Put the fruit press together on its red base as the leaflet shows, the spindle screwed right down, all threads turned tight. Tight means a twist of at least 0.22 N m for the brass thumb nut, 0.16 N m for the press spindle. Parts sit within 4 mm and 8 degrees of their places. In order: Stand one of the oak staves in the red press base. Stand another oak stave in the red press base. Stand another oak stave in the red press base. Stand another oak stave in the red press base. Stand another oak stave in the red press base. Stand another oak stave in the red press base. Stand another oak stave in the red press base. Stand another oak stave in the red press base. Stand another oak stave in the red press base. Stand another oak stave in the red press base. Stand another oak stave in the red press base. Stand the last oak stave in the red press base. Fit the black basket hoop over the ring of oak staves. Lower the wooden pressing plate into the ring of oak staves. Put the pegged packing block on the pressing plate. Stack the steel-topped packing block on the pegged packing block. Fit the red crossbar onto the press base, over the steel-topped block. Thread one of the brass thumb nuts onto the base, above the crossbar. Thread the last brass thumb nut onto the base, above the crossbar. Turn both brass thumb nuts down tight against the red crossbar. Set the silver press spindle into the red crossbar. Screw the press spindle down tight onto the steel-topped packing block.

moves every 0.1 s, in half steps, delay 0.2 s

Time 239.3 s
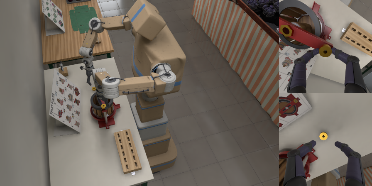C550 R409862576501600500535500594052t500465646i500534646e429751610 L444826490500600500573500431029t500523645i500477646e468732449

R502514494499490502500e504520489
hold
R502496501
hold
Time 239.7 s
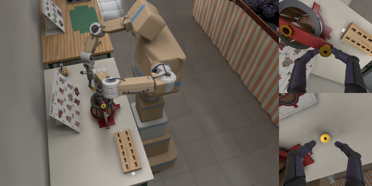C550 R410868574500600500523500597052t500465646i500534646e430758606 L444826490500600500573500431029t500523645i500477646e468732449

hold
hold
R503494497
R504494495
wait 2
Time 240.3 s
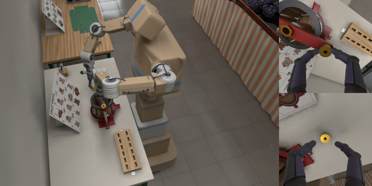C550 R410868574500600499524501597052t500465646i500534646e430757607 L444826490500600500573500431029t500523645i500477646e468732449

hold
R504508501t500503500i500496500
R504520501503500499500t500509499i500487498
R504530500t500504499i500494499
R503530499t500498501i500502501
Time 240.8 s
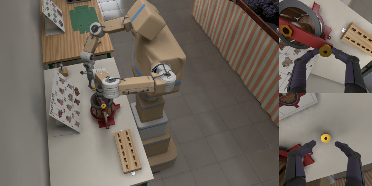C550 R410869574500600499524501597051t500466646i500534646e430758606 L444826490500600500573500431029t500523645i500477646e468732449

R503526499t500496501
R503520499t500504501i500497501
R503516499t500505500i500495500
R502512501t500505500i500495500
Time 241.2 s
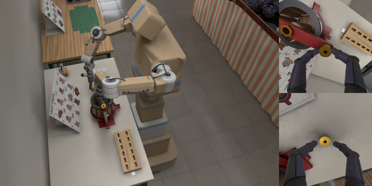C550 R410875574501600501524499597045t500468646i500530647e432763602 L444826490500600500573500431029t500523645i500477646e468732449

R504508500t500505500i500495500
R504504500t500505500i500495500
Rt500502500i500495500
R502498501t500507497i500488496
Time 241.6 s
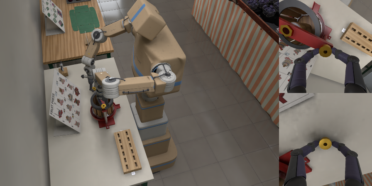C550 R410879574501600500524499597034t500474646i500525647e433766600 L444826490500600500573500431029t500523645i500477646e468732449

Rt500516494i500477491
Rt500523491i500469486
hold
R503494499i500469486
